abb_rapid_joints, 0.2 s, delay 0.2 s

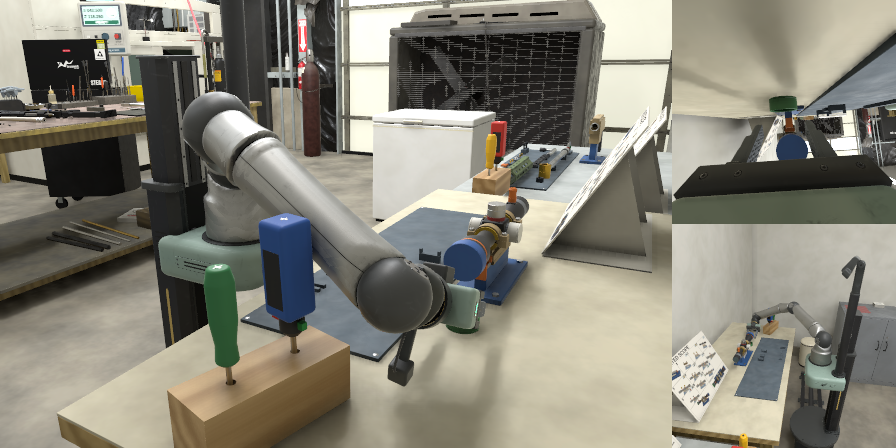R joints 56 69 42 64 18 89 59, 583 -190 50, 1 91 -42, -100 1 -1, 59. Torso joints 470. Base. Camera 785 -859 378, -48 82 -30, 87 50 -2
MoveAbsJ [56.0,68.6,41.6,63.7,17.8,89.3,59.2], vmax, fine, tool0;
g_MoveTo 58.9;
Set_torso [470.3];
Set_base [0.0,0.0,0.0];

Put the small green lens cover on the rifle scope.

MoveAbsJ [55.2,69.9,40.8,66.5,17.7,85.8,57.9], vmax, fine, tool0;
